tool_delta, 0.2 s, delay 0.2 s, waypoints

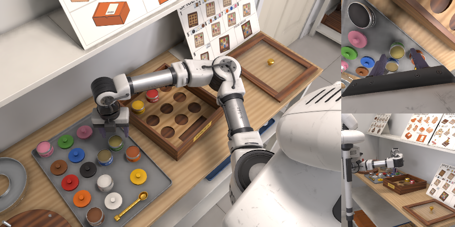R -183 887 540, 0 100 -1, 100 0 4, 66. Base. Camera 967, 1 82 58, 100 -1 0

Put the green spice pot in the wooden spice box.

R494497508500500500500 B500500500
